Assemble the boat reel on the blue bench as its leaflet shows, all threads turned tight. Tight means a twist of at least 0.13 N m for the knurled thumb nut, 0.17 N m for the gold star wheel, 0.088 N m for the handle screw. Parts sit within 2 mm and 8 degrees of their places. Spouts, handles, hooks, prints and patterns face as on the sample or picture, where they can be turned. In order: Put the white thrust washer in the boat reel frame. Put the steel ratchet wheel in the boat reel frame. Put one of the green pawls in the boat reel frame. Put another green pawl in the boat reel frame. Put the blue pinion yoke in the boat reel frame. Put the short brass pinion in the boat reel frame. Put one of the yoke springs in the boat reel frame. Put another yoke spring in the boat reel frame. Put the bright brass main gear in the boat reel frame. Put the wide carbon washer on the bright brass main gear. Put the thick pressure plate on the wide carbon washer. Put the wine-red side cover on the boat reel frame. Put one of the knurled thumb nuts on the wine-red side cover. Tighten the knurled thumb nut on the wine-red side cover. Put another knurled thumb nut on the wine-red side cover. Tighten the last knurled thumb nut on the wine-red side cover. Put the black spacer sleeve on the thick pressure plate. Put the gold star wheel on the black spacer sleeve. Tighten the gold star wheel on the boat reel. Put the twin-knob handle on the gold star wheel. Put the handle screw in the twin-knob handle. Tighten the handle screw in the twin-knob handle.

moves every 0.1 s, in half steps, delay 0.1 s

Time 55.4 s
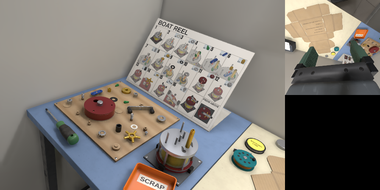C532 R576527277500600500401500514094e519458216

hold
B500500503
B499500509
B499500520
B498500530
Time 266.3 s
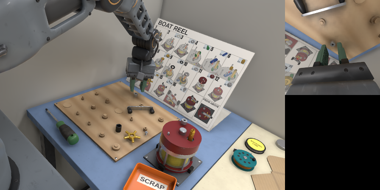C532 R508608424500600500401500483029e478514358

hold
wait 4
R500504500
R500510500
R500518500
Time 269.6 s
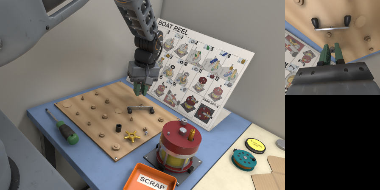C532 R511605412500600501406500466016e479504354

R524468406500462500500
R523468404500462500500
R524468406498462500500
R524466406498462500500
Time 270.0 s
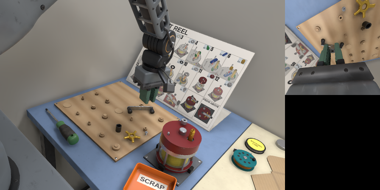C532 R516597391500600501419500441016e482489342

R524468406500462498500
R522468407500462498500
R522468407498462500500
R524468408498464500500
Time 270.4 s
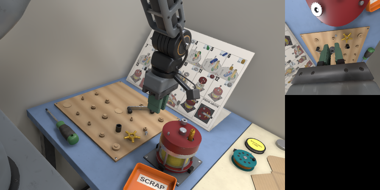C532 R521591374500600501437501422016e482478330

R525470410500464500500
R520476424500468500500
R515486441498476500500
R510500463498484500500
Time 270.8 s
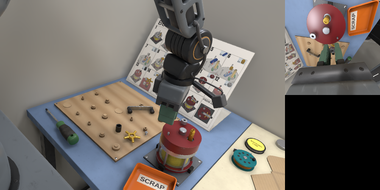C532 R526585354500600501460501408016e481471318

R506508480
R503508493500498500500
R502504498
hold
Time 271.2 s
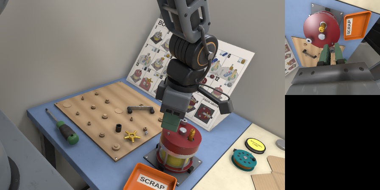C532 R527585349500600500467500406016e482471316

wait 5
R500504500
R502508500500498500500
R502508500
R500508502
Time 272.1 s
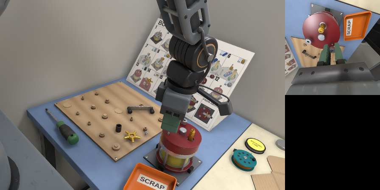C532 R527586349499600500467500406016e483471316

R500510500
R500510500
R500508500
R500508500
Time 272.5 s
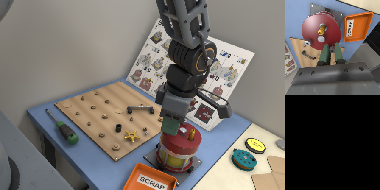C532 R527588349500600500468500405016e484472317

R500510500
R500508500
R500506500
R500504500
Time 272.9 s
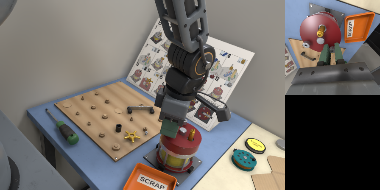C532 R527590349500600500468500405016e485473318

hold
hold
R500502500500544500500
R500502500500588500500
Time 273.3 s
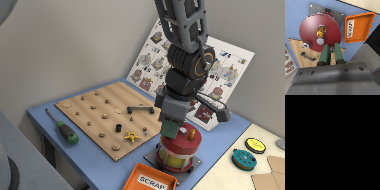C532 R527590349500600500464500407016e485473318

R500502502500602500500
R500502502500604500500
R500502502500606500500
R500502502498606500500
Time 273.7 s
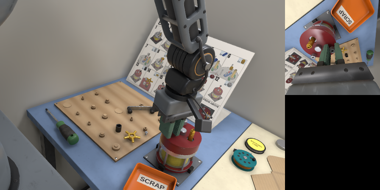C532 R527590349500600500414500449016e485473318

R500502502498604500500
R500502502500604500500
R500502502500606500500
R500502500500606500500
